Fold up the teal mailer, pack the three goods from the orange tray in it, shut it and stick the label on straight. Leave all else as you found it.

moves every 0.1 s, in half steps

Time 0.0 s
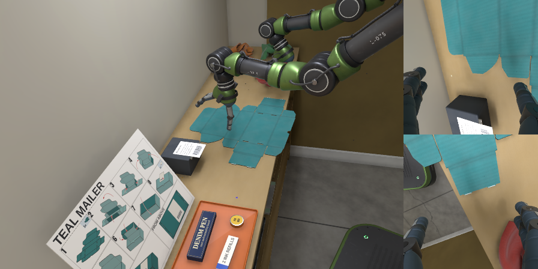C535 R573679599500600500419500559126t500425646i512574647m488574647e626593563 L494672523461588528571548448126t500575645i512426647m488426647e574610466

R506496496 L503498499
R502500501503510503500 L504498495504490500500
R496508509509522509500 L507498490509476500500
R491514516514536513500 L509500484514464498500
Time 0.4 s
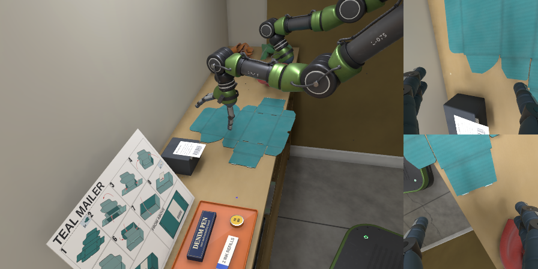C535 R572680600498600503424496565126t500425646i512574647m488574647e627594562 L495672522459587527575549456126t500575645i512426647m488426647e575611465

R489514519515542515500 L513498482514458498500
R493510516514544517500 L515498481517458497500
R496508514512544516500 L518498480516458494500
R502506510510544517500 L521498479516458494500
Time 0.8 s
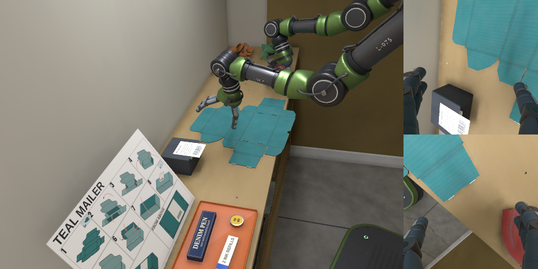C535 R570683604490599513444484581126t500425646i512574647m488574647e633601561 L497672519455586525585550481126t500575645i512426647m488426647e579616460

R503502508508544517500 L521496479515456491500
R506498505506544516500 L525496478516456489500
R510492502506544516500 L528496477516458489500
R515490496503546517500 L532494477516458488500
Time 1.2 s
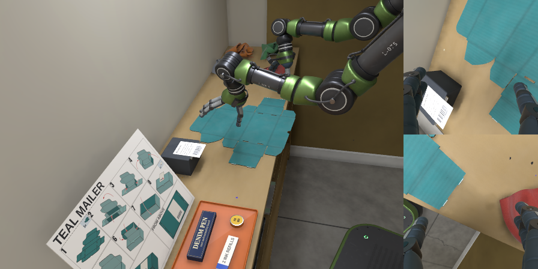C535 R571682605486597520470476592126t500425646i512574647m488574647e640610557 L501672516454586520589545509126t500575645i512426647m488426647e583620456

R519486491502546516500 L535494476515460487500
R524482486497546516500 L538492478515460485500
R525478483497544516500 L541492477514460482500
R521480483496534514500 L534494482511468485500
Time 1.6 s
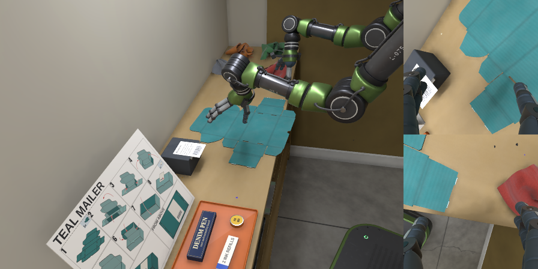C535 R575679603483596524498476597126t500425646i512574647m488574647e650618552 L507671512458589517587535534126t500575645i512426647m488426647e589624451

R514488489497520507500 L520496489
L508498497503494497500
hold
hold
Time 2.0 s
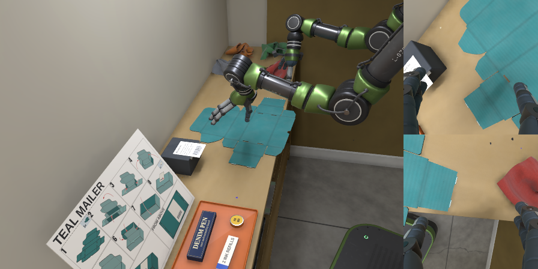C535 R576678602482596523505477597126t500425646i512574647m488574647e653621550 L509671511459590517586532539126t500575645i512426647m488426647e590625450

L501498498
hold
R503496497
R503496497 L504496495
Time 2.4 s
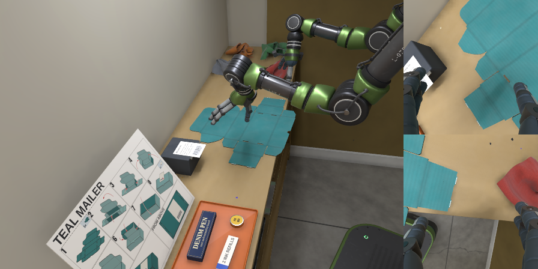C535 R576678602482596523504477597126t500425646i512574647m488574647e653621550 L509671511459590517586532539126t500575645i512426647m488426647e590625450

R503496497
hold
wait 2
Rt500499499i500502499m500502499
Rt500492496i500508496m500508496
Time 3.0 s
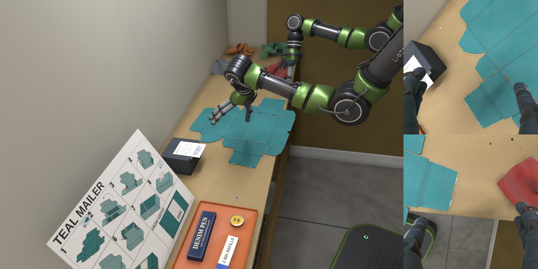C535 R576678602482596523504477597126t500424645i512575646m488575646e653621550 L509670511459590517586532539126t500575645i512426647m488426647e591625449

Rt500482490i500518490m500518490
Rt500476484i500524485m500524485
Rt500480485i500521485m500521485
Ri500513490m500513490
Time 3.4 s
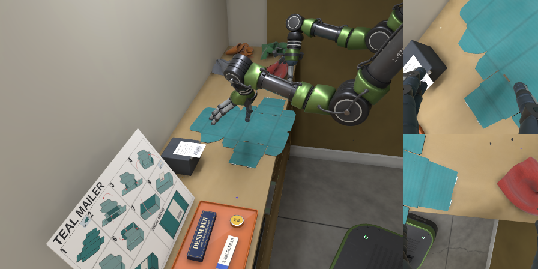C535 R576678602482596523504477597126t500400629i512599631m488599631e653621550 L509670511459590517586532539126t500575645i512426647m488426647e591625449

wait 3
Lt500501500i500499500m500499500
Lt500508496i500492496m500492496
Lt500518489i500482490m500482490
Lt500523484i500476485m500476485
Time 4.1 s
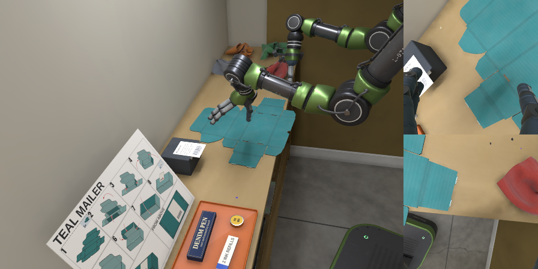C535 R576678602482596523504477597126t500398627i512602629m488602629e653621550 L509670511459590517586532539126t500583641i512418643m488418643e591625449

Lt500520485i500479485m500479485
hold
hold
Li500498498m500498498
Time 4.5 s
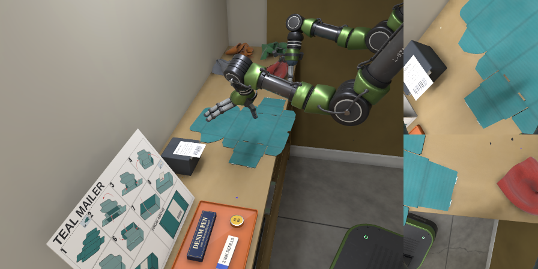C535 R576678602482596523504477597126t500398627i512602629m488602629e653621550 L509670511459590517586532539126t500603627i512399629m488399629e591625449

hold
R507494494500506504500t500508505i500491505m500491505 L509496495502494496500t500491506i500509505m500509505
R515486485496520509500t500513509i500487508m500487508 L522494490507482490500t500487509i500513508m500513508
R525476474493534515500t500513509i500487508m500487508 L538492484512470483500t500487509i500513508m500513508
R533464465488542517500t500512508i500488508m500488508 L550488481514464478500t500489508i500512508m500512508
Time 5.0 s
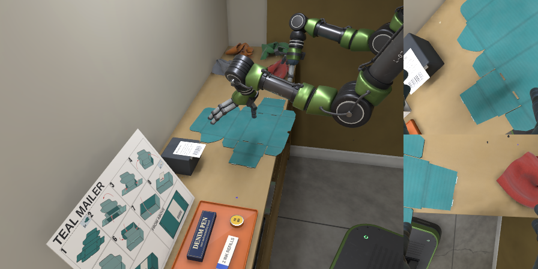C535 R578676600480595524515479597126t500409635i512591636m488591636e657623547 L512670510462591516584526547126t500591635i512410636m488410636e592626448

R540458454486542516500t500512508i500488508m500488508 L557486480515462476500t500488508i500512508m500512508
R544452450484542517500t500511507i500489507m500489507 L562484480514464473500t500488507i500511507m500511507
R538458454485534515500t500510506i500489507m500489507 L553486484512470477500t500488506i500511506m500511506
R525472469489522510500t500510503i500489504m500489504 L533490491507482485500t500489504i500511504m500511504
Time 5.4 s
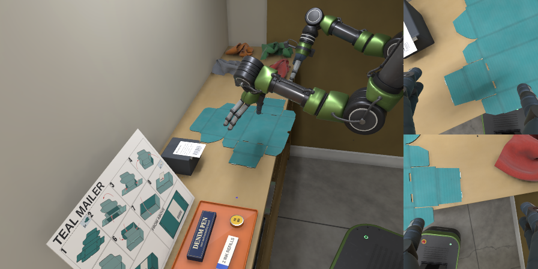C535 R585669592476595521540490591126t500422644i512578644m488578644e667629539 L522668506472595517574510566126t500577644i512423645m488423645e599629443

Rt500511501i500489502m500489502 L513494495502492495500t500490502i500510502m500510502
Rt500513501i500489501m500489501 Lt500487501i500513501m500513501
Rt500512500i500488500m500488500 L500500500t500488500i500512500m500512500
Rt500512500i500488500m500488500 Lt500489500i500511500m500511500
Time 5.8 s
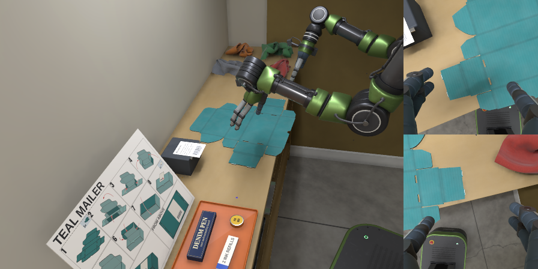C535 R585667590475595519544493590109t500437646i512563647m488563647e669630537 L524667506474595517572507569107t500562646i512439647m488439647e600630443

Rt500511500i500489500m500489500 Lt500490500i500511500m500511500
Rt500511500i500489500m500489500 Lt500489500i500511500m500511500
Rt500512500i500488500m500488500 Lt500489500i500511500m500511500
Rt500511500i500488500m500488500 Lt500489500i500511500m500511500 B500499501
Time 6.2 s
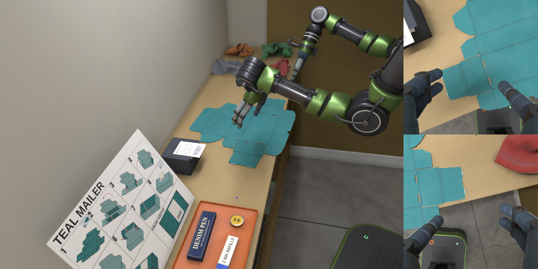C535 R586667590475595519544493590081t500451646i512549647m488549647e669630537 L524667506474595517572507569081t500549646i512452647m488452647e600630443

Rt500512500i500488500m500488500 Lt500489500i500511500m500511500 B502494510
Rt500512500i500488500m500488500 Lt500489500i500512500m500512500 B507485525
Rt500510500i500489500m500489500 Lt500489500i500511500m500511500 B512475543
R502502505500500500500t500509498i500493499m500493499 Lt500491498i500507499m500507499 B515467557
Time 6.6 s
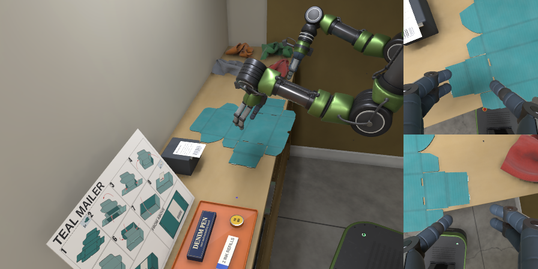C535 R578667589474595518538493592053t500465646i512535647m488535647e665630543 L522667501473595516567507574054t500536646i512465647m488465647e602630444

R503502508t500503500i500497500m500497500 Lt500497500i500503500m500503500 B518462566
Rt500509498i500493499m500493499 Lt500491498i500507499m500507499 B519461568
Rt500518495i500485497m500485497 Lt500481495i500515497m500515497 B518463564
Rt500498500i500499500m500499500 Lt500501500i500501500m500501500 B515469555
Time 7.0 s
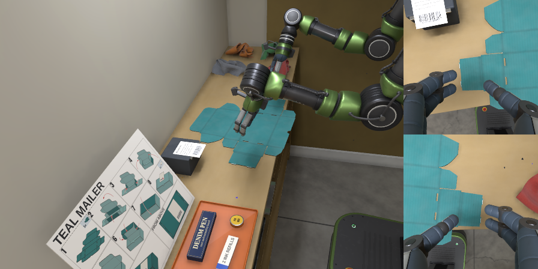C535 R559668588471595513520493598033t500477643i512526646m488526646e653630557 L520667490471595510552507585033t500524644i512474646m488474646e609630448

Rt500492502i500504501m500504501 Li500496501m500496501 B511477541
B505488522
hold
hold
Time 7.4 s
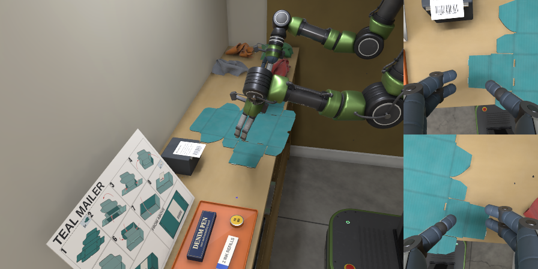C535 R550668585471595510512493599043t500469645i512529646m488529646e647630562 L519667485470595508546507589043t500531645i512471647m488471647e612630449

Ri500501500m500501500 Li500499500m500499500
hold
hold
hold
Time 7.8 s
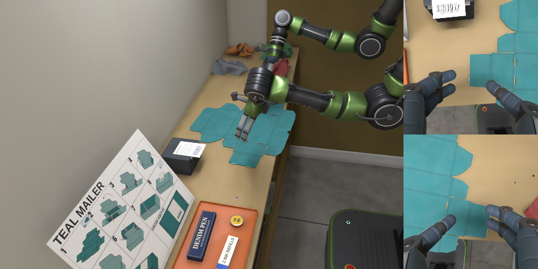C535 R551667584470595511512493599044t500469645i512530646m488530646e647630561 L520667484470595508546507589044t500531645i512470647m488470647e612630449

hold
hold
hold
R503500499 L503500499
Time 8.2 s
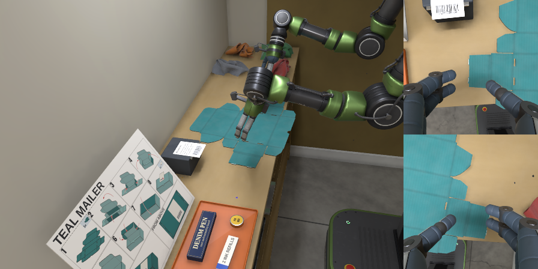C535 R551667585470595511512493599044t500469645i512530646m488530646e647630562 L520667485470595508546507589045t500531645i512470647m488470647e612630449

R501510498e497510501 L501510498e496510500
R500528500e497528501 L500528500e496528500
R502546501e497544501 L502546501e497544501
R502554501e497552501 L502554501e497552501
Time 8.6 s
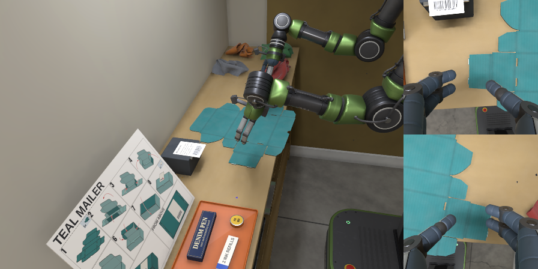C535 R551672585470595511512493599044t500469645i512530646m488530646e647634562 L520671485470595508546507589045t500531645i512470647m488470647e612634449

R503550499e497552501 L503550499e497552501
R503538499e497544501 L503538499e497544501
R503520499 L503520499
hold
